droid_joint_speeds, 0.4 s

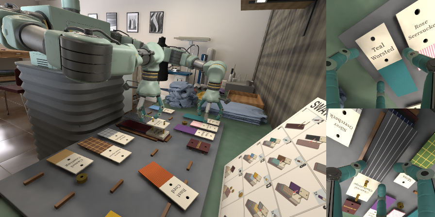R joints 81 10 -88 108 -137 116 149, 394 27 83, -1 -2 -100, 0 100 -2, 57, tips 0 -40 147, 28 20 146, -29 20 145. L joints 81 37 -91 67 -124 97 -89, 603 295 38, 0 0 -100, 0 -100 0, 92, tips 0 55 147, 47 -27 146, -47 -27 147. Torso joints 345. Base. Camera 693 -481 330, -39 86 -34, 90 44 8

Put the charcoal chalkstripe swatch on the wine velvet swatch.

[-0.13, 0.00, -0.08, -0.05, -0.10, -0.10, 0.01, 0.71, 0.000, 0.000, 0.000, 0.000, 0.000, 0.000, 0.000, 0.000, 0.000, 0.00, 0.00, 0.00, 0.00, 0.00, 0.00, 0.00, 0.35, 0.000, 0.000, 0.000, 0.000, 0.000, 0.000, 0.000, 0.000, 0.000, 0.000, 0.000, 0.000, 0.000]
